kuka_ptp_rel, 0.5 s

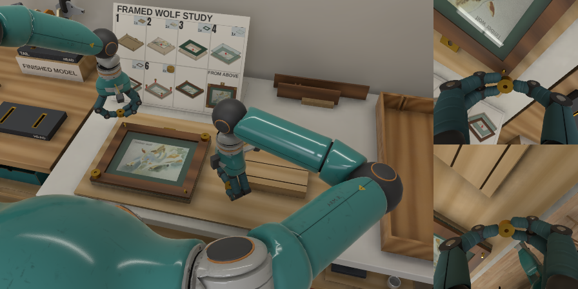R joints 79 58 -57 119 80 -96 -147, 416 -154 865, 0 -1 -100, -73 -68 1, 17, tips 0 -18 129, 12 15 131, -12 16 131. L joints 130 45 -136 75 -44 54 156, 588 202 877, 0 1 -100, -59 81 1, 16, tips 0 18 129, 12 -15 131, -12 -16 131. Torso joints 435. Base. Camera -155 -275 1636, 66 18 -73, 24 -97 -2

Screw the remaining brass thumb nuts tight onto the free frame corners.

R: PTP_REL {A1 7.89, A2 -12.80, A3 -4.37, A4 -3.74, A5 0.50, A6 -2.02, A7 -14.79}
R: GRIP(1.9)
L: PTP_REL {A1 0.29, A2 0.07, A3 -0.05, A4 0.21, A5 -0.05, A6 0.00, A7 0.14}
L: GRIP(1.3)
